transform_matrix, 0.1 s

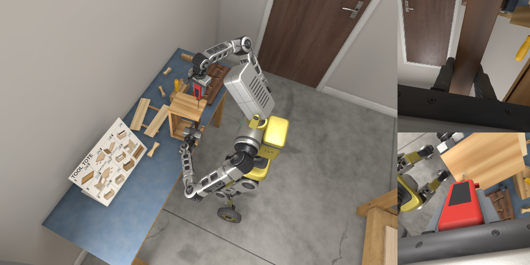R 370 -61 451, 0 0 -100, 95 -30 0, 42. L 371 -70 149, -1 -100 0, 100 -1 0, 32. Base. Camera 97 781 1473, 16 -50 -85, -94 -34 3
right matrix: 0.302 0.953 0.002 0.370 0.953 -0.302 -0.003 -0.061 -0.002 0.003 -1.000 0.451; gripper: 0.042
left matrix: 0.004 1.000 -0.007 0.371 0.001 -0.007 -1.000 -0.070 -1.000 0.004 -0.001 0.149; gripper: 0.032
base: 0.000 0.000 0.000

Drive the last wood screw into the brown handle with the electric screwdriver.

right matrix: 0.324 0.946 0.000 0.372 0.946 -0.324 -0.003 -0.061 -0.003 0.001 -1.000 0.454; gripper: 0.032
left matrix: 0.002 1.000 -0.001 0.371 0.001 -0.001 -1.000 -0.070 -1.000 0.002 -0.001 0.149; gripper: 0.022
